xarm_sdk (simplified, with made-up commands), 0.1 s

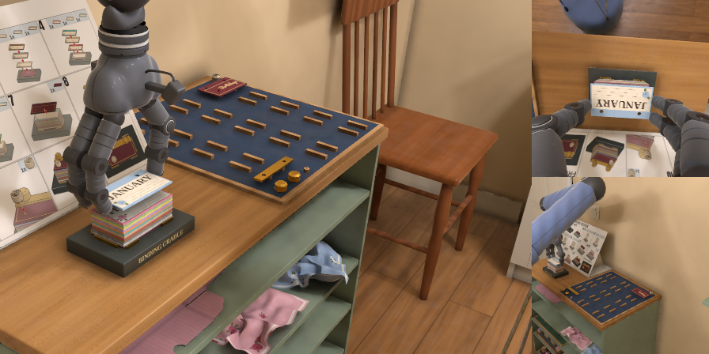R 695 146 890, 0 0 -100, 20 98 0, 96, tips 0 -59 176, 15 59 178, -15 59 178. Camera 264 880 1346, 27 -84 -46, -94 -34 7
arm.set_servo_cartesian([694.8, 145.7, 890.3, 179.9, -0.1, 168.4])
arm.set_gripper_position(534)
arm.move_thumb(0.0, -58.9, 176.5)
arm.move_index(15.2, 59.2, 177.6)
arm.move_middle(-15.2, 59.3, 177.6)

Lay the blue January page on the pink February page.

arm.set_servo_cartesian([694.7, 145.4, 886.7, 179.8, 0.0, 168.4])
arm.set_gripper_position(453)
arm.move_thumb(0.0, -50.7, 176.4)
arm.move_index(15.2, 52.9, 177.8)
arm.move_middle(-15.2, 52.9, 177.8)
